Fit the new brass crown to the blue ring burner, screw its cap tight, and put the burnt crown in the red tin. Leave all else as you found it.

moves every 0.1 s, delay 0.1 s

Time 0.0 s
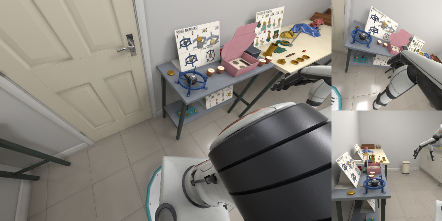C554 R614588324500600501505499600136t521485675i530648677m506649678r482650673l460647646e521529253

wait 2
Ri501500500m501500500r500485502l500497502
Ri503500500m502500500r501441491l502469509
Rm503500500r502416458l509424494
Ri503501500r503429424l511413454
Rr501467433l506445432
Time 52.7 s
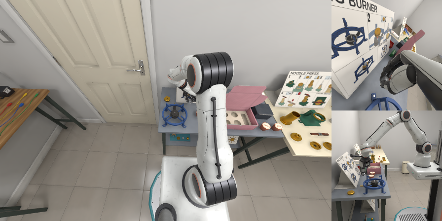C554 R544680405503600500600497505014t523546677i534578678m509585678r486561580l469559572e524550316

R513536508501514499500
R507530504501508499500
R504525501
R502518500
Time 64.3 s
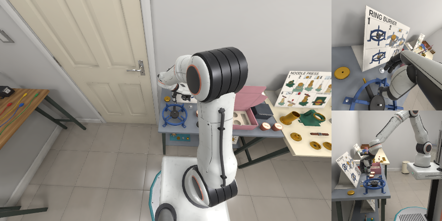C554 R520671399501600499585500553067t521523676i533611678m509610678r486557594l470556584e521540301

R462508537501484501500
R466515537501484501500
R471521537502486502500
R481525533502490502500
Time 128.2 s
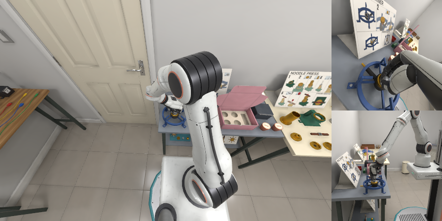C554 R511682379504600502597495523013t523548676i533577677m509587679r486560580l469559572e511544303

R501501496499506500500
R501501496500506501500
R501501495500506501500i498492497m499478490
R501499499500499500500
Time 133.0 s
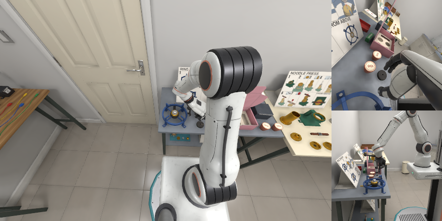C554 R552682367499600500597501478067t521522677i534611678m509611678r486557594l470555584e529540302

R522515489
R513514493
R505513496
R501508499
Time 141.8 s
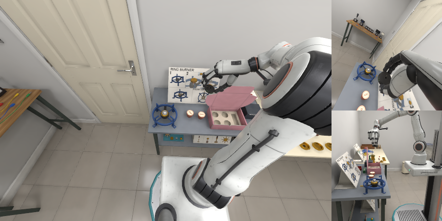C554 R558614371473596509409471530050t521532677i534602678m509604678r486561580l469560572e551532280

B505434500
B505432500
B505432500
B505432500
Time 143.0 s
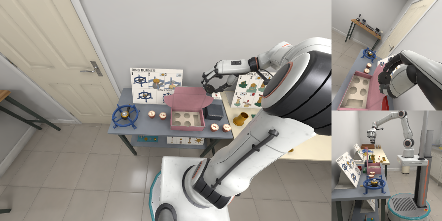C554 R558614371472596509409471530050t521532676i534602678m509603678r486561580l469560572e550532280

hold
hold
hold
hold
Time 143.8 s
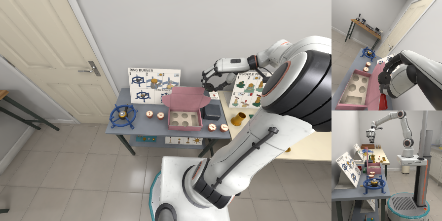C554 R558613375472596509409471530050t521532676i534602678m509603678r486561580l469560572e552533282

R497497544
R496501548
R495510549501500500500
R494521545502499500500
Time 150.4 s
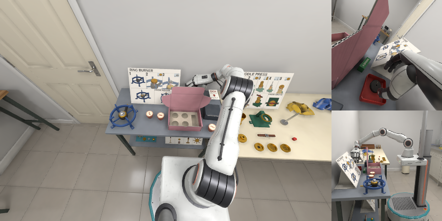C554 R551676424471596504405471511077t521517677i534615678m509615678r486556587l469557579e567584334

R517454493r500500503l500500502
R517458493l500500502
R514466494r500501502
R512471495r500501502
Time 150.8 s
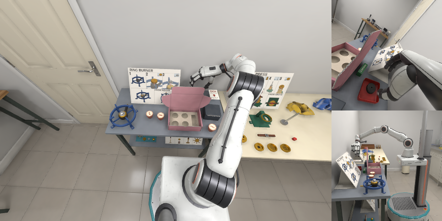C554 R559656421471596504405471511080t521516677i534617678m509617678r486556591l469556584e568576330

R509477496
R507483496r500501501
R503491498
hold
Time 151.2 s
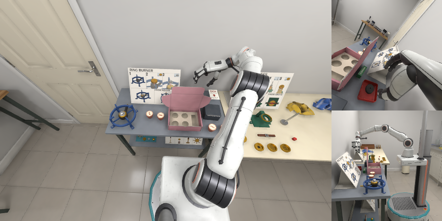C554 R563646419471596504405471511080t521516677i534617678m509617678r486557593l469556585e570574328

hold
hold
R500499498
hold
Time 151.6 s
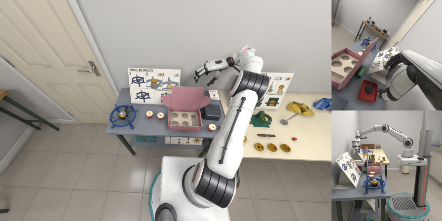C554 R563645419471596503405470511080t521516677i534617678m509617678r486557593l469556585e570574328

hold
hold
hold
hold
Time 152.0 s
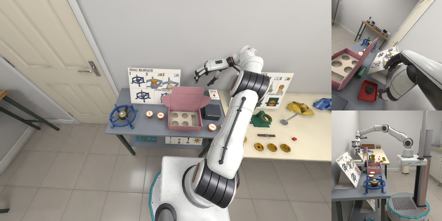C554 R563645419471596503405470511080t521516677i534617678m509617678r486557593l469556585e570574328

hold
hold
hold
hold
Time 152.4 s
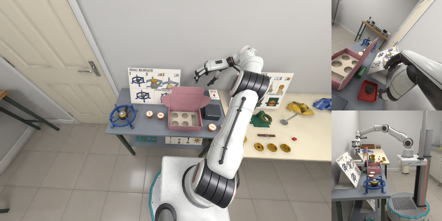C554 R563645419471596503405470511080t521516677i534617678m509617678r486557593l469556585e570574328

done
